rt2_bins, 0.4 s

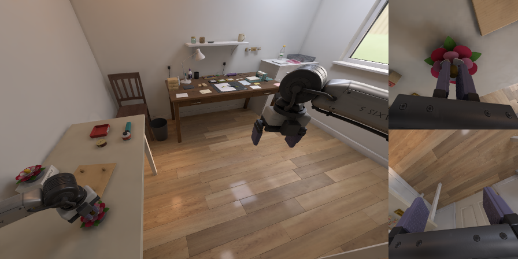R 555 -207 339, 0 0 -100, 0 -100 0, 94. L 395 421 59, 0 0 -100, 89 -45 0, 14. Base. Camera 245 8 617, 77 7 -63, 9 -100 0

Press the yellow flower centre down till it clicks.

0 128 128 128 128 128 128 0 128 128 126 128 128 128 162 128 128 128
